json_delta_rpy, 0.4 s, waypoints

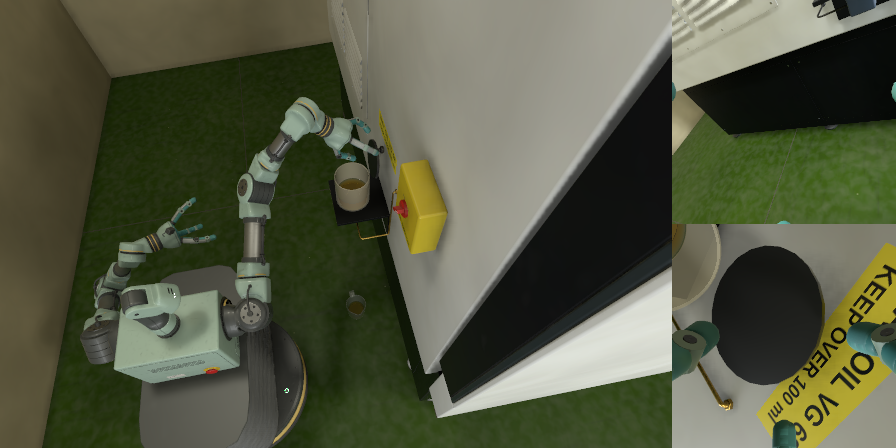R 436 -627 1023, 2 -71 -71, 4 -70 71, 92, tips 0 -55 147, 46 27 147, -46 27 147. L 431 -43 786, 45 -87 -22, -89 -46 1, 142, tips 0 82 147, 71 -41 147, -71 -41 147. Camera -369 -455 1937, 52 -4 -86, -17 -98 -6

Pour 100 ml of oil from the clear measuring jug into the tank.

{"right": {"position": {"x": -91.9, "y": 56.5, "z": -70.0}, "rotation": {"roll": 2.6, "pitch": 13.3, "yaw": 11.4}, "grip": 1.00, "thumb": {"thumb_x": 0.0, "thumb_y": -26.3, "thumb_z": 0.1}, "index": {"index_x": 23.6, "index_y": 13.9, "index_z": -0.4}, "middle": {"middle_x": -25.3, "middle_y": 14.5, "middle_z": -0.8}}, "left": {"position": {"x": 0.0, "y": 0.5, "z": 0.0}, "rotation": {"roll": -0.1, "pitch": -0.1, "yaw": 0.0}}}
